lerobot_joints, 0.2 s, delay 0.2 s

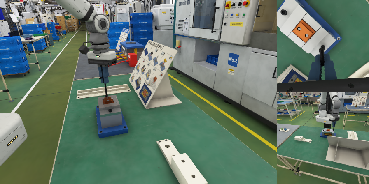R joints -45 28 103 0 49 160, 428 372 161, 0 0 -100, -91 42 0, 5. Torso joints 512. Base. Camera 598 -315 405, -4 91 -40, 100 2 -4
{"j1.pos": -45.4, "j2.pos": 27.6, "j3.pos": 103.4, "j4.pos": -0.1, "j5.pos": 48.9, "j6.pos": 160.1, "grip.pos": 5, "t1.pos": 512.0, "forward.pos": 0.0, "left.pos": 0.0, "turn_left.pos": 0.0}

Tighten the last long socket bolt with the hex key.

{"j1.pos": -45.4, "j2.pos": 26.9, "j3.pos": 103.6, "j4.pos": -0.2, "j5.pos": 49.2, "j6.pos": 120.5, "grip.pos": 0, "t1.pos": 512.1, "forward.pos": 0.0, "left.pos": 0.0, "turn_left.pos": 0.0}
